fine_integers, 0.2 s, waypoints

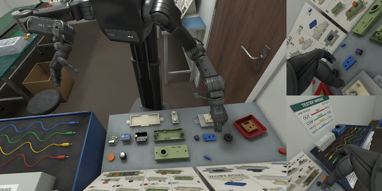R 481 -64 1190, 39 71 -58, 75 -61 -24, 81, tips 13 -10 103, 18 89 104, 3 90 105, -11 90 102, -24 88 86. L 306 548 888, -7 15 -99, -92 -40 1, 60, tips 12 -3 104, 20 -76 105, 5 -76 106, -8 -34 55, -18 -33 50. Base. Camera 745 453 1563, -55 -35 -76, -40 91 -13
48062,-6363,119019,-21989,-8866,-9434,8060,1252,-1035,10329,1775,8899,10427,330,8963,10528,-1055,8990,10218,-2365,8785,8576,30631,54796,88781,-25467,16780,2194,6004,1232,-314,10449,1957,-7554,10549,517,-7601,10563,-833,-3384,5520,-1799,-3293,4981,0,0,0

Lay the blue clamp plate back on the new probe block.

48061,-6451,119021,-21974,-8875,-9455,8060,1252,-1034,10329,1776,8898,10428,330,8961,10529,-1056,8989,10218,-2366,8784,8576,33821,55877,84848,-26098,17404,73,5992,1231,-280,10450,1995,-7586,10553,516,-7634,10564,-833,-3386,5517,-1739,-3319,4942,-17,-31,-4
